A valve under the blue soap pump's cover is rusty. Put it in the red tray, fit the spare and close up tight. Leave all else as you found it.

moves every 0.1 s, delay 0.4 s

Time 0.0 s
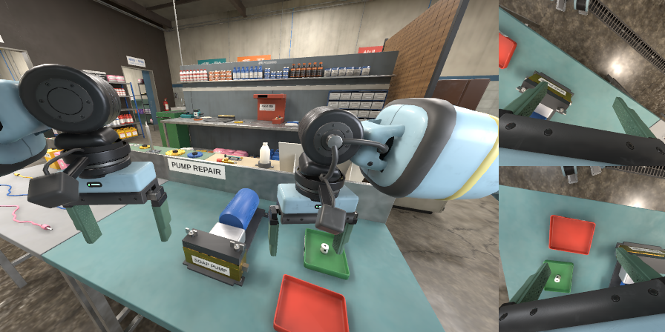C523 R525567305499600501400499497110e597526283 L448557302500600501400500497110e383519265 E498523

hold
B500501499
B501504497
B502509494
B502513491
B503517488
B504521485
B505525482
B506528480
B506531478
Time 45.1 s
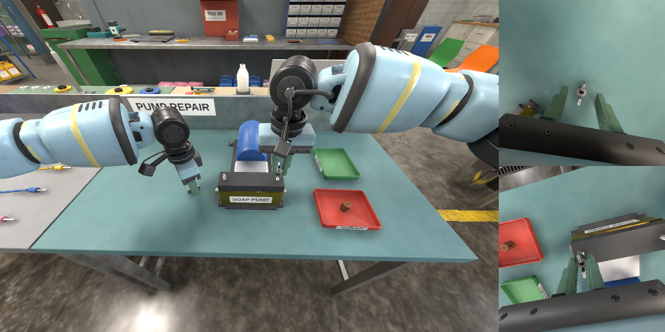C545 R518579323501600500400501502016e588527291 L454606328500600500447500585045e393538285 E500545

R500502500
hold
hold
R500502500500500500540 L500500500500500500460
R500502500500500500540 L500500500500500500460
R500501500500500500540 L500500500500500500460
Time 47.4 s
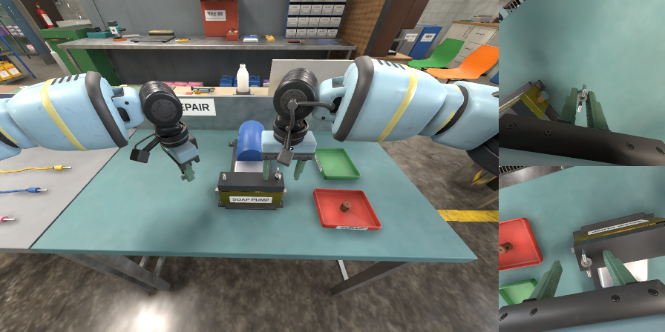C545 R521583323500600500400500502069e590529291 L455590328500600500427500568016e393531284 E500545

L525489494500481500500e517489506
L529494493500481500500e520490507
L531498493500482500500e522493508
L530500493500483500500e523494508
L525501495500486500500
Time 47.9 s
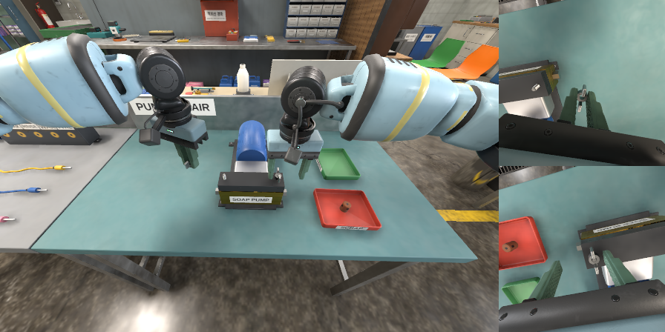C545 R523583322500600500400500502069e592529290 L461577327500600500407500538016e397524285 E500545

L518501496500491499500
L510500498500495499500
hold
L500500500
hold
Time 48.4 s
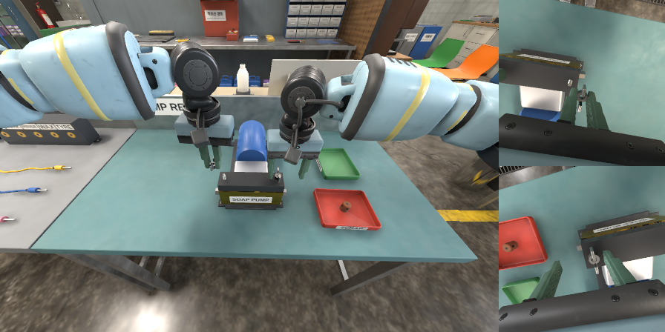C545 R523583322500600500400500502069e592529290 L477575323499600500400499507016e409520289 E500545

hold
L503505500
L505509500
L505511500
L504511500
L503512500
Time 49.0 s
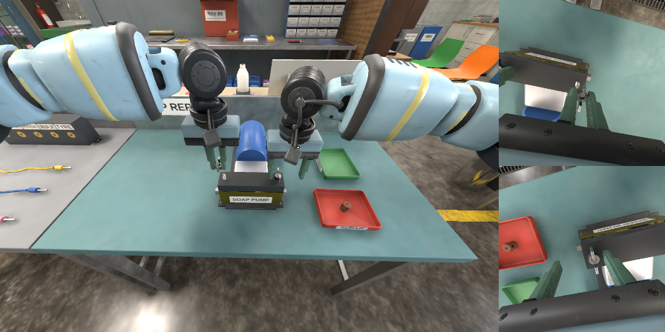C545 R523583322500600500400500502069e592529290 L479575323500600500400500502016e410520290 E500545

L501511500
L500511500
L500509500
L500506500
hold
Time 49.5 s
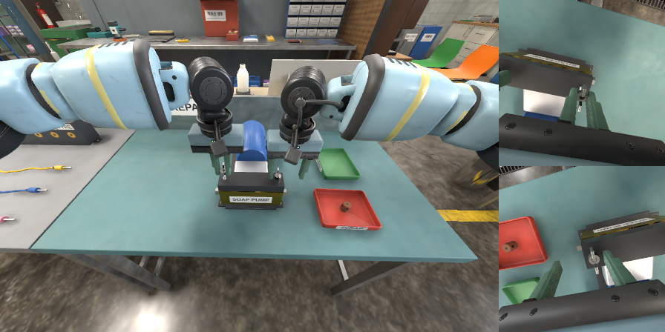C545 R523583322500600500400500502069e592529290 L481581323500600500400500502016e412523291 E500545

hold
hold
L500502500500500501540
L500502500500500501540
L500501500500500500540
L500499500500500500534
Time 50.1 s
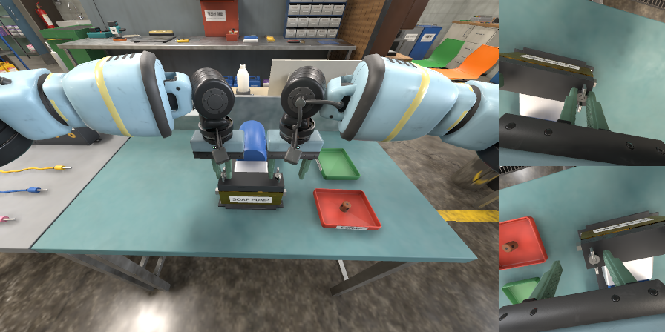C545 R523583323500600500400500502069e592529290 L481585323500600500400500502016e412525292 E500545

hold
hold
hold
hold
hold
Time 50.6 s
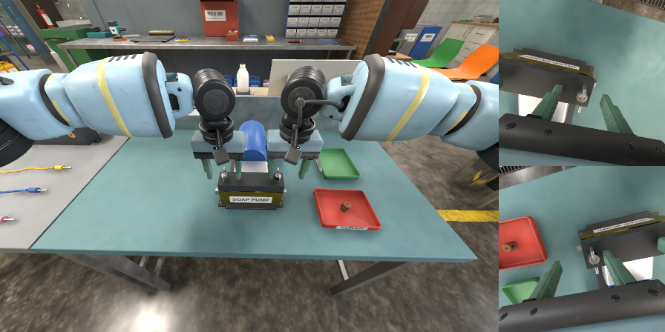C545 R523583322500600500400500502069e592529290 L482585323500600500400500502070e412525292 E500545

hold
L495499500
L485497500
R502500506499500501500 L481496495
R507500515 L483498486e480494491
R514500517500500500500 L484500484
R520500508 L481500492
R519500496 L480499504
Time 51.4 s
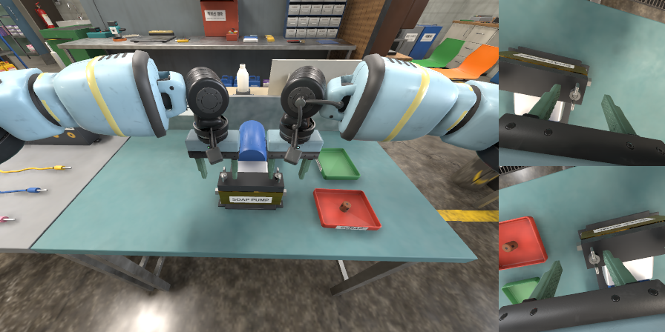C545 R523583323500600500400500502069e592529290 L477584323499600500400499502070e410525291 E500545

R517500485 L483500516
R508500477 L492500523
R497500475e508495495 L504500525
R487500480 L514500519
R480499491 L520500508
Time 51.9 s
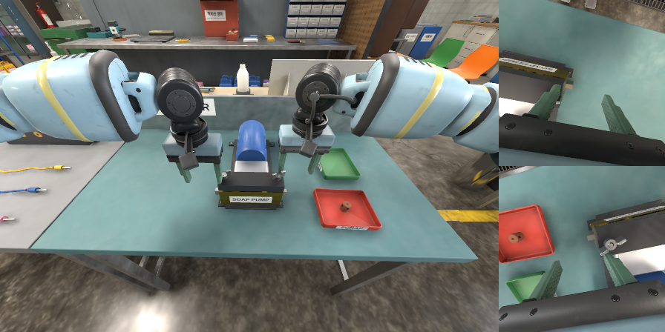C545 R531582326500600500400500502070e597530288 L468583319500600500400500503070e400523287 E500545

R480500504 L520500496
R482500515 L516500485
R492500524 L508500477e496494497
R503500526 L497500474
R513500520 L487500480500500500500
